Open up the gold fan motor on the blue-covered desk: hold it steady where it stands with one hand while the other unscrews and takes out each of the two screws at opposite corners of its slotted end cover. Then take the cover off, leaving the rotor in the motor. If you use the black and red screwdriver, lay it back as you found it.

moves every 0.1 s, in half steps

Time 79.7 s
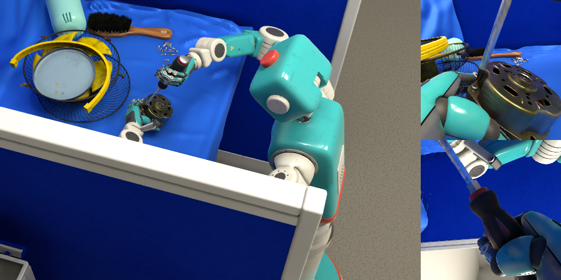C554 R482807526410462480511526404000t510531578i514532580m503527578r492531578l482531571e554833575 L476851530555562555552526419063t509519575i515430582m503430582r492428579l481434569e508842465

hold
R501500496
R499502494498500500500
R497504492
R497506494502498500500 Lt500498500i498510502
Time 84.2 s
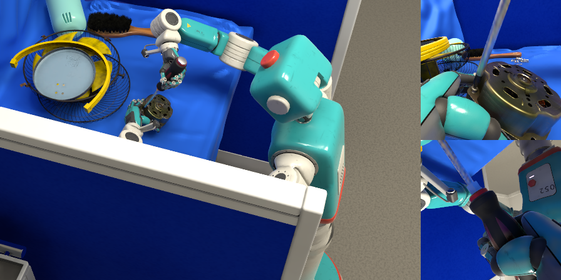C554 R486811519465492407573559467000t510531578i514532580m503527577r492531578l481531571e532822559 L475851530555562556552527419063t509518575i515429582m504430582r492428579l481434569e508842465

R510492500496504501500
R502490502482532501500 Lt501500500i498507502m499501501
R495488505466564502500
R494490511458580501500
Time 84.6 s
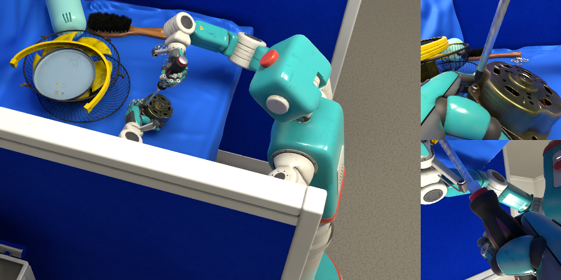C554 R484809521438477425558551437000t510531578i514532580m503526577r492531578l482531571e538828565 L475851530555562555552526419063t510519575i514429582m503430583r492428579l481434569e508842465

R494492513455584499500
R494494513457582499500
R496496513462572500500 Lt498500500m500502500
R501496508474542502500
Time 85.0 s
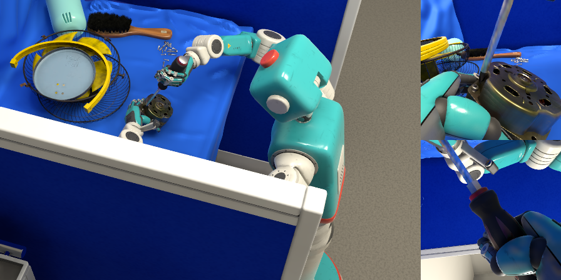C554 R482808526410463476514528405000t510531578i514532580m503526577r492531578l482531571e553834574 L476851530555562555552526419063t509519575i514429582m502430583r492428579l481434569e508842465

R504494501489514504500
Li499507502
hold
R501498496
hold
R501498496 Lt500499500
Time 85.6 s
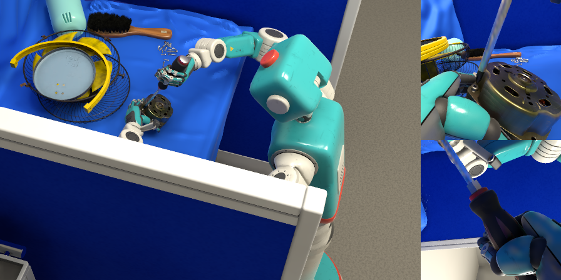C554 R482807526410462480511525404000t511531578i514532580m503526577r492531578l482531571e554834575 L476851530555562555552526419063t509519575i514430582m503430582r492428579l481434569e508842465

hold
Lm501502500
Lt499500500
Lt498500500
hold
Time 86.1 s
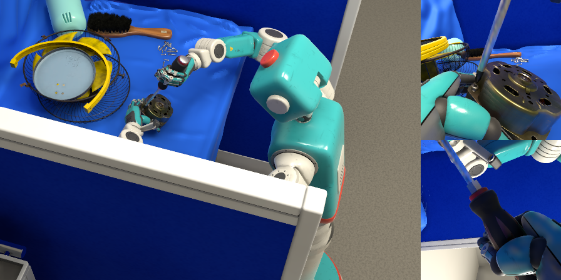C554 R482807526410462479511525404000t510531578i514532580m503526577r492531578l482531571e554834575 L476851530555562555552526419063t509519575i514429582m503430582r492428579l481434569e508842465

R501498496
R501500496500502498500
R499504496
R497506496
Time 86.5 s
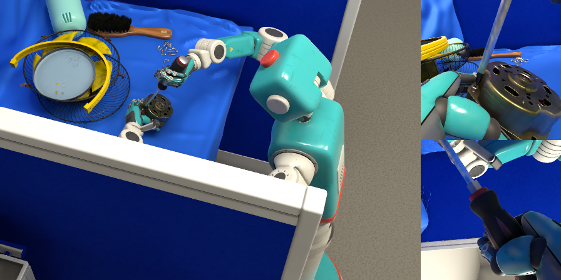C554 R482808526409462480511525404000t510531578i514532580m503526577r492531578l482531571e554833575 L476851530555562555552526419063t509519575i514429582m503430582r492428579l481434569e508842465

R497504494504492499500 Lt500499500
R499504492512480500500 Lm500502500
R502504489522462500500
R504504487531444501500 Li499508502
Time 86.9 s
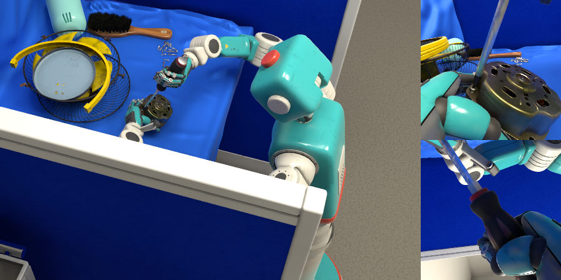C554 R481809524413465465524533409000t510531578i514532580m503526577r492531578l481531571e550836572 L476851530555562556552527419063t509519575i514429581m503429582r492428579l481434569e508842465

R508504485535432500500
R511506484537426502500
R514508485539426502500
R514506489539430502500
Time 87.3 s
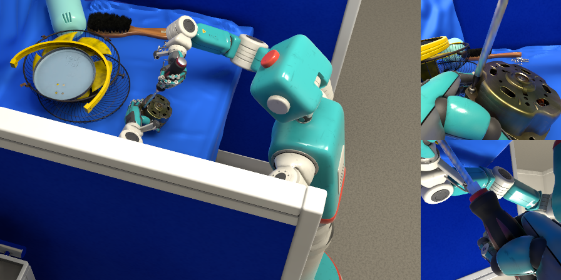C554 R484810520444481420563553443000t510531578i514532580m503526577r492531578l481531571e538829565 L475851530555562556552526419063t509519575i514429581m503429582r492428579l481434569e508842465

R513504492529446501500
R509500494514472500500
R508496497
R510492500
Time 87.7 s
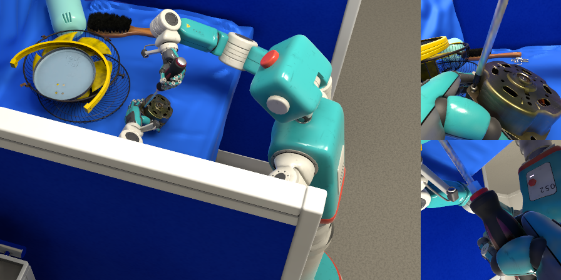C554 R486811519465492407574559467000t510531578i514532580m503526577r492531578l482531571e532822559 L476851530555562555552527419063t510519575i514429581m503429582r492428579l481434569e508842465

R506490501490518502500 Lm499502501
R499490504472550503500 Lt498500500i499507502
R495490509460574501500 Lt497495503i499514502m500509501l501506502
R494492511455584499500 Lt498492504
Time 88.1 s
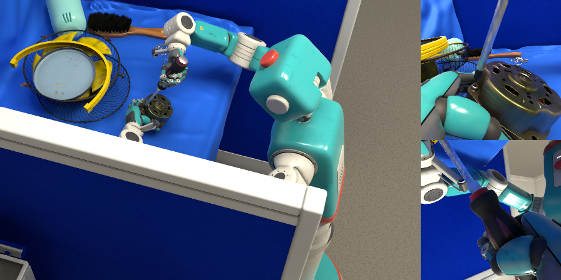C554 R484809520444481420563553443000t510531578i514532580m503526577r492531578l482531571e540830567 L476851530555562555552526419063t510519575i515430582m503430582r492428579l481434569e508842465

R492494514455584499500
R494494513460580501500 Li499511502m500506501l500501501
R500494510468558501500 Lt502493503m500504500
R505494503482526503500 Lt502495502m500504500
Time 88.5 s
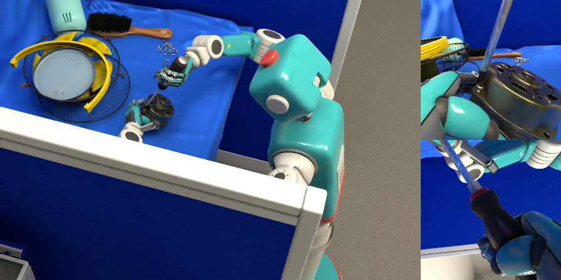C554 R482808525410464477514527405000t510531578i514532580m503526577r492531578l482531571e553833575 L475851530555562555552526419063t508513578i514433582m503434583r492428579l482439571e508842465

hold
Li500510502
Lt500497502
hold
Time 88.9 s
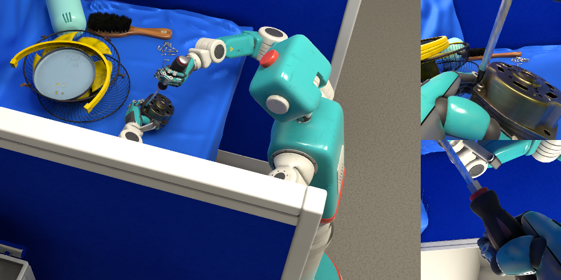C554 R482807526409463480511525404000t510531578i514532580m503526577r492531578l482531571e554833575 L475851530555562555552526419063t509513578i514432582m502434582r492428579l482440572e508842465

Ri498480485
R504496497
hold
Lt500498500i500511502
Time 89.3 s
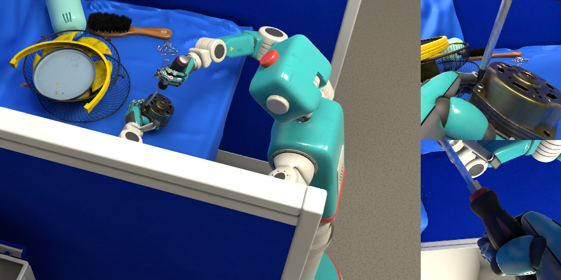C554 R482807526409463480511525404000t510531578i514532580m503526577r492531578l482531571e554833575 L475851530555562555552526419063t509513579i514432582m502434582r492428579l482440572e508842465

R504498497
hold
hold
R509502503495500505500
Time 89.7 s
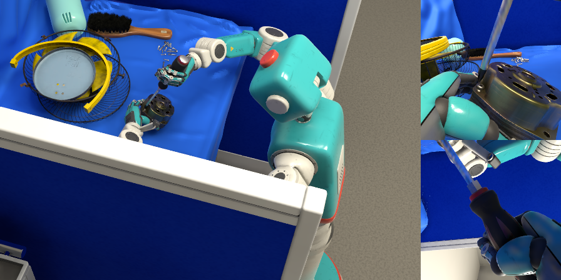C554 R482807526410462480511525404000t510531578i514532580m503526577r492531578l482531571e554833575 L475851530555562555552526419063t508514578i514433582m502434582r492428579l482440572e508842465

R512506508489500508500
R507508507
R500506500498498500500
R497504494508486501500i498482487m500501501
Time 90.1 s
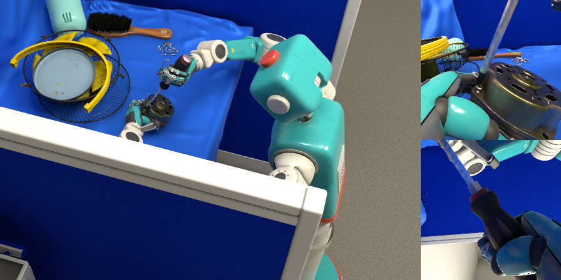C554 R483808527411459480512521403000t510532578i514531579m503525576r492531578l481531571e555838574 L476851530555562556552526419063t506514577i514433582m502434582r492428579l482440572e508842465

R498504490516472501500 Lt503497502
R502504487527454502500
R506504485535440502500 Lt504496502i500510502m500505501
R508506485539430505500
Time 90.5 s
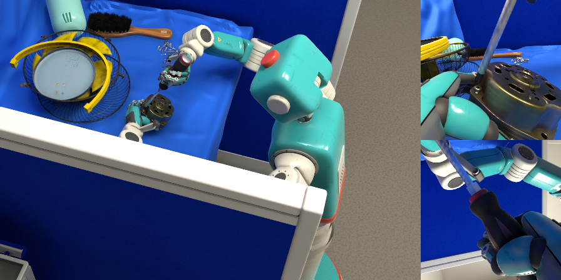C554 R484809524426466442544540420000t510532578i514531579m503525576r492531578l481531571e548838570 L475851530555562556552526419063t507514578i514432582m502434583r492428579l482440572e508842465

R510506486541426505500
R512508486541428503500
R514506487537436502500
R511502492523460502500
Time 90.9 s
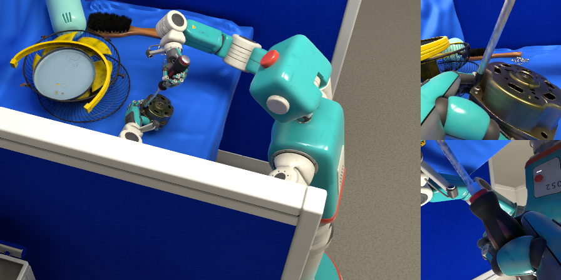C554 R487811521463485408571558461000t510532578i514531579m503525576r492531578l481531571e535827562 L475851529555562556552527419063t507514577i514432582m502434583r492428579l482440572e508842465

R508500497
R510496500
R510492500498506498500 Lt504496502i499511501
R502490502482534499500
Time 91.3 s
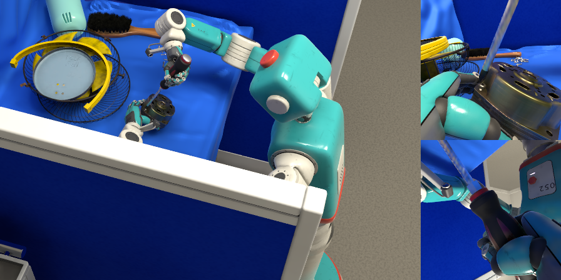C554 R488810521461484409571558459000t510532577i514531579m503525576r492531578l482532571e534825561 L475851530555562555552526419063t510515577i515434582m502435583r492428579l482440572e508842465

R495490505463564498500
R492492512455578496500 Lt499496502i499509501m500503500
R492494515453582496500
R494494515455580498500
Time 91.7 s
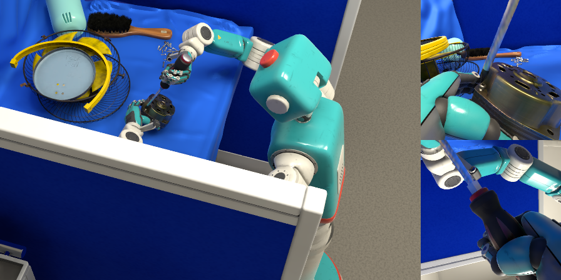C554 R484808525419463453535535413000t510532577i514531579m503525576r492531578l482531571e548837570 L476851530555562555552526419063t510515578i514434582m502435583r492428579l482440572e508843465

R496496513461572498500
R501496508474542500500
R504496501488514502500 Lt498496501
Ri498483489
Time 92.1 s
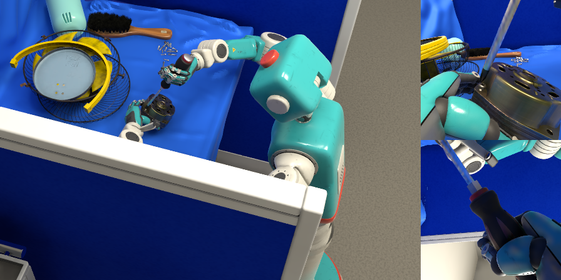C554 R484808527411459482511520403000t510532577i514531579m503525576r492531578l482531571e556837575 L476851530555562555552526419063t509514578i514434582m502435583r492428579l482440572e508842465

hold
R502496500498500500500
R506498513486500500500
R510500525476500502500i498482487
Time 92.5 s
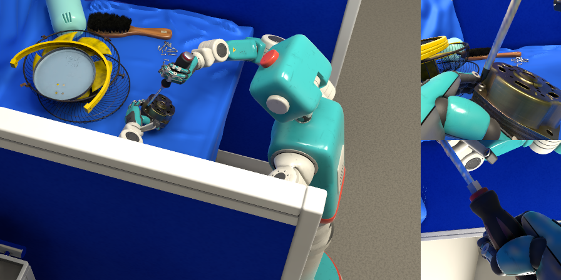C554 R484808530411457484511513401000t510532577i514532580m503525576r492531578l482531571e557839574 L476851530555562555552526419063t509514578i514434582m502435583r492428579l482440572e508842465

R505502517482500501500
R498504502494498501500
R499502494507486503500
R503500491517472505500
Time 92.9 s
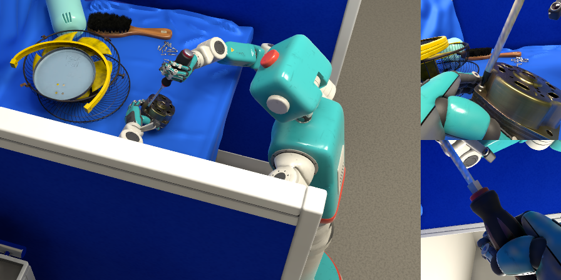C554 R484808531413456479517512402000t510532577i514531579m503525576r492531578l482531571e556844572 L476851530555562555552526419063t509514577i514434582m502435583r492428579l482440572e508842465

R506500487528456507500
R508500485537442512500
R509500484541432513500
R511502484541430513500
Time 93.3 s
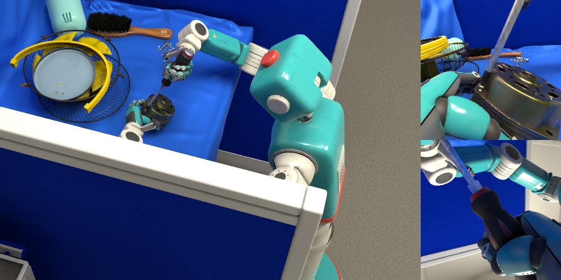C554 R486809527436461435553538424000t510532577i514531579m503525576r492531578l482531571e546840568 L476851530555562555552526419063t509514577i514434582m502435583r492428579l482440572e508842465

R514504485541432513500
R514504487539438512500 Lt498496502i501509502m501503500
R510500490523462506500
R507496495511486502500
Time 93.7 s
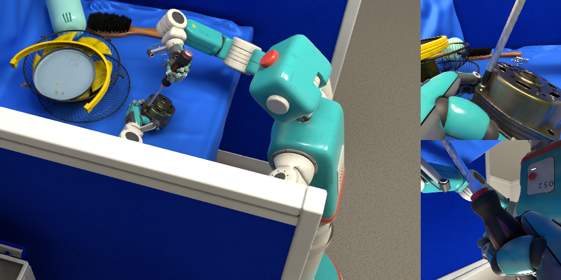C554 R489810525466474410572555457000t510532577i514531579m503525576r492531578l482531571e535829562 L475851530555562555552526419063t508514578i515434583m503435583r492428579l482440572e508842465

R508492499i498483489l499498499
R510490500498506500500
R503490504481532495500
R495492507463562488500
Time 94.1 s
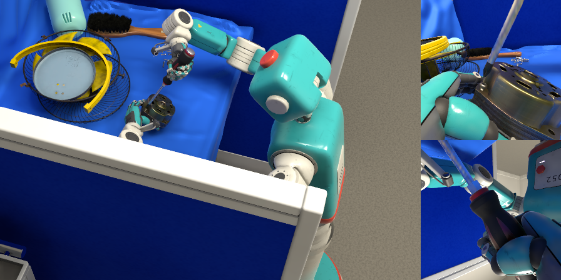C554 R488808526452467419565549442000t510532577i514532580m503525576r492531578l482532571e538831564 L475851530555562555552526419063t508514578i515434583m503435583r492428579l482440572e508842465

R492492512453578486500
R492494515451582486500
R492496515453578486500 Lt500496501i499509501
R496498513460568489500
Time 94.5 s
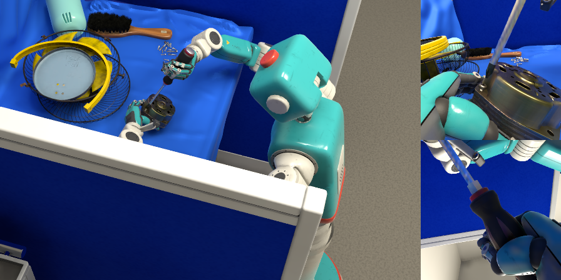C554 R485807530414456472523516404000t510532577i514532580m503525576r492531578l482532571e554843571 L476851530555562555552526419063t508514578i515434583m503435583r492428579l482440572e508842465

R499498508475542494500
hold
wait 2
R504498497
hold
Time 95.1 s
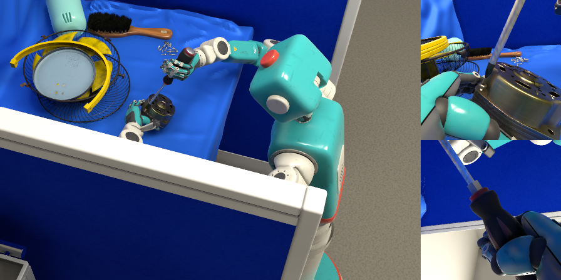C554 R485807532411456486511508401000t510532577i514532580m503525576r492531578l482532571e558842573 L476851530555562555552526419063t508514578i515434582m503435583r492428579l482440572e508842465

R506492499
R510484500
R514476502 Lt498497501i500505501m500501500
R516474501 Lt499500500i500500501m500500501
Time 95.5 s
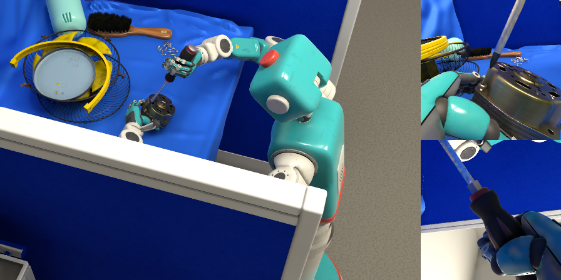C554 R487804532411456486511509401000t510532577i514532580m503525576r492531578l482532571e559840575 L476851530555562555552526419063t508514578i515434582m503435583r492428579l482440572e508842465

R514480502 Lt500502499i500498500m500498500r500498499l500498499
R508488499 Lt501504497i500497499m500496500r500495497l500496498
R504496497 Lt501507497i500491495m500487494r500492495l500489494
Lt501509495i500478484m500481489r500489493l497478483
